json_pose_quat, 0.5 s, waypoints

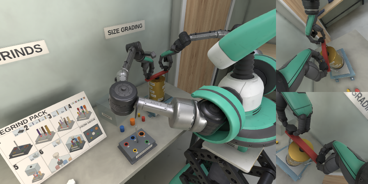R 506 -76 278, 0 0 -100, 98 21 0, 27, tips 15 24 124, 23 66 125, 6 66 124, -10 40 62, -21 39 56. L 504 81 284, 1 0 -100, -26 96 0, 28, tips 15 -27 124, 24 -69 125, 6 -70 125, -10 -43 56, -22 -42 51. Base. Camera -101 621 712, 66 -50 -56, -63 -78 -5
{"right": {"position": [0.506, -0.076, 0.278], "rotation": [0.000, 0.627, 0.779, -0.002], "gripper": 0.027, "thumb": [0.015, 0.024, 0.124], "index": [0.023, 0.066, 0.125], "middle": [0.006, 0.066, 0.124], "ring": [-0.010, 0.040, 0.062], "little": [-0.021, 0.039, 0.056]}, "left": {"position": [0.504, 0.081, 0.284], "rotation": [0.004, -0.133, 0.991, -0.001], "gripper": 0.028, "thumb": [0.015, -0.027, 0.124], "index": [0.024, -0.069, 0.125], "middle": [0.006, -0.070, 0.125], "ring": [-0.010, -0.043, 0.056], "little": [-0.022, -0.042, 0.051]}, "base": [0.000, 0.000, 0.000]}

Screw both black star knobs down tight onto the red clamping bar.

{"right": {"position": [0.508, -0.077, 0.280], "rotation": [0.003, 0.755, 0.656, 0.000], "gripper": 0.010, "thumb": [0.018, 0.049, 0.117], "index": [0.022, 0.054, 0.122], "middle": [0.006, 0.055, 0.121], "ring": [-0.009, 0.040, 0.058], "little": [-0.021, 0.040, 0.052]}, "left": {"position": [0.507, 0.081, 0.286], "rotation": [0.004, 0.031, 1.000, -0.001], "gripper": 0.013, "thumb": [0.017, -0.051, 0.116], "index": [0.022, -0.056, 0.122], "middle": [0.006, -0.059, 0.122], "ring": [-0.010, -0.042, 0.056], "little": [-0.021, -0.041, 0.052]}, "base": [0.000, 0.001, 0.000]}
